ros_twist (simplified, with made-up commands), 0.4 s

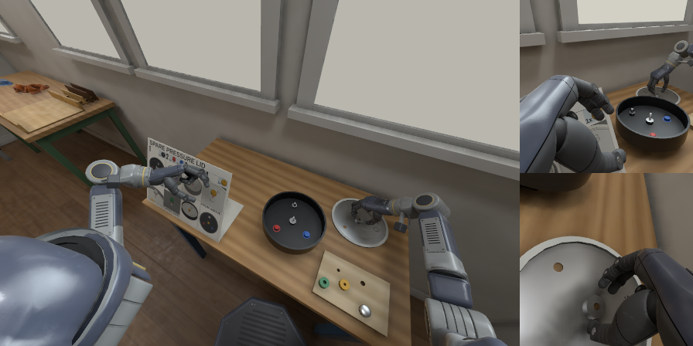R 543 -318 894, 0 0 -100, 57 82 0, 42, tips 15 19 124, 23 75 125, 6 76 125, -10 40 66, -22 39 59. L 377 275 1120, -10 -72 -68, -80 46 -38, 45, tips 15 -17 124, 24 -77 125, 6 -77 125, -10 -40 66, -22 -39 60. Base. Camera 110 18 1557, 65 15 -74, 23 -97 0

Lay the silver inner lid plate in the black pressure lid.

right_twist: {linear: {x: -0.001, y: 0.000, z: -0.037}, angular: {x: 0.00, y: 0.00, z: 0.00}}
right_gripper: {position: 0.032}
right_thumb: {thumb_x: 0.000, thumb_y: 0.007, thumb_z: -0.001}
right_index: {index_x: 0.000, index_y: -0.003, index_z: -0.001}
right_middle: {middle_x: 0.000, middle_y: -0.006, middle_z: 0.000}
right_ring: {ring_x: 0.000, ring_y: 0.000, ring_z: -0.003}
right_little: {little_x: 0.000, little_y: 0.000, little_z: 0.000}
left_twist: {linear: {x: 0.000, y: 0.000, z: 0.000}, angular: {x: 0.00, y: 0.00, z: 0.00}}
left_gripper: {position: 0.045}
left_thumb: {thumb_x: 0.000, thumb_y: 0.000, thumb_z: 0.000}
left_index: {index_x: 0.000, index_y: 0.000, index_z: 0.000}
left_middle: {middle_x: 0.000, middle_y: 0.000, middle_z: 0.000}
left_ring: {ring_x: 0.000, ring_y: 0.000, ring_z: 0.000}
left_little: {little_x: 0.000, little_y: 0.000, little_z: 0.000}
cmd_vel: {linear: {x: 0.000, y: 0.000}, angular: {z: 0.000}}
